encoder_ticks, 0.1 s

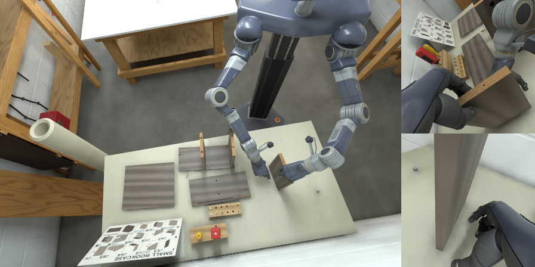R joints 19 73 -125 60 104 -9 19, 570 -4 822, -15 35 -92, 92 39 0, 51, tips 15 2 125, 15 92 125, 6 44 74, -10 41 66, -22 39 59. L joints 19 66 -57 58 76 -73 -41, 615 56 1003, 0 0 -100, -39 92 0, 8, tips 14 -35 124, 23 -58 125, 7 -58 126, -10 -41 57, -21 -41 52. Torso joints 651. Base. Camera 895 -232 2031, -38 -14 -91, -17 98 -8
2260,2880,628,2734,3231,1942,2270,51,15,2,125,15,92,125,6,44,74,-10,41,66,-22,39,59,2266,2802,1395,2704,2908,1219,1582,8,14,-35,124,23,-58,125,7,-58,126,-10,-41,57,-21,-41,52,651,0,0,2048

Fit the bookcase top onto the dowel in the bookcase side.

2286,2837,701,2732,3115,1896,2302,51,15,2,125,15,92,125,6,44,74,-10,41,65,-22,40,59,2266,2800,1394,2704,2907,1220,1582,0,23,-84,91,19,-31,111,4,-30,108,-11,-42,57,-21,-41,52,652,0,0,2048
